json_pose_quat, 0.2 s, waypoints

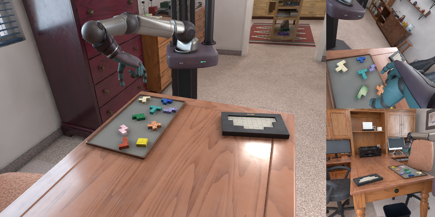R 545 -246 174, -1 1 -100, -21 98 1, 50, tips 15 2 124, 16 91 125, 6 44 74, -10 40 66, -21 39 60. Camera 1424 -113 550, -87 -2 -50, 1 100 -6
{"arm": {"position": [0.545, -0.246, 0.174], "rotation": [0.003, 0.103, -0.995, -0.003], "gripper": 0.050, "thumb": [0.015, 0.002, 0.124], "index": [0.016, 0.091, 0.125], "middle": [0.006, 0.044, 0.074], "ring": [-0.010, 0.040, 0.066], "little": [-0.021, 0.039, 0.060]}}

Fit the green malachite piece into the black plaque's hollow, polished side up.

{"arm": {"position": [0.545, -0.246, 0.149], "thumb": [0.015, 0.003, 0.124]}}
